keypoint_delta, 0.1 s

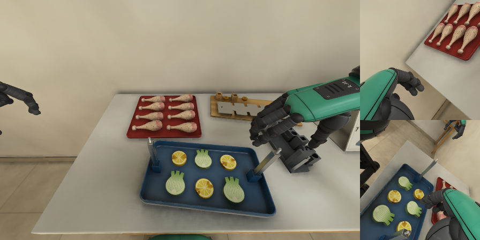R 222 224 161, 0 100 0, -100 0 9, 96, tips 15 -11 123, 21 105 124, 4 106 126, -12 104 122, -28 100 104. L -408 224 226, 0 100 1, -35 1 -94, 64, tips 15 -7 124, 24 -86 126, 6 -86 126, -10 -40 66, -21 -39 59. Base. Head 0 34. Camera 428, 0 71 71, 100 0 0

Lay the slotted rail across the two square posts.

R500500500t500499501i500500500m500501500r500503500l500504498 L500500500498500496501500504t500499500r500500500l501500499 B500500500 E499500
